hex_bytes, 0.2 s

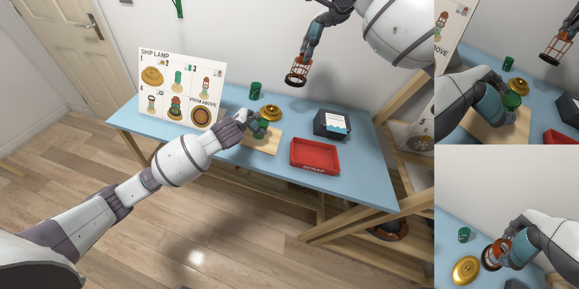R 346 280 673, -5 100 1, 32 1 95, 38, tips 21 27 153, 34 84 155, 9 86 155. L 180 501 504, 75 63 19, 25 -1 -97, 51, tips 22 -21 153, 30 -92 155, 6 -92 154. Base. Camera 569, 0 78 62, 100 0 0

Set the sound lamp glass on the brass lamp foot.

800800800800800800CF2800800800800800800800800800800800800800800800B3E7F57E37FE7FD81E7F3800829800800800800
